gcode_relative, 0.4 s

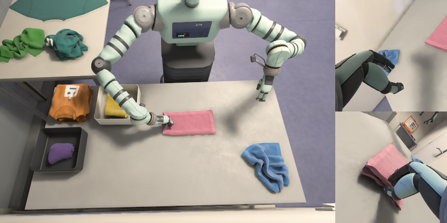R 522 -141 775, 0 16 -99, -1 99 16, 4, tips 14 34 102, 17 50 104, 4 52 104. L 463 288 972, -9 1 -100, -99 13 9, 39, tips 12 -14 104, 18 -66 105, 3 -65 105. Base. Camera 926 -114 1797, -42 -2 -91, 2 100 -3

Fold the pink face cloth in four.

T1 G91 G1 X0.1 Y1.7 Z0.6 A1.0 B0.1 C0.0 S0.0
T1 M100 (thumb) -0.2 1.2 -0.3
T1 M100 (index) 0.3 -2.4 0.2
T1 M100 (middle) 0.0 -1.2 -0.7
T2 G91 G1 X0.0 Y0.0 Z0.0 A0.0 B0.0 C0.0 S39.4
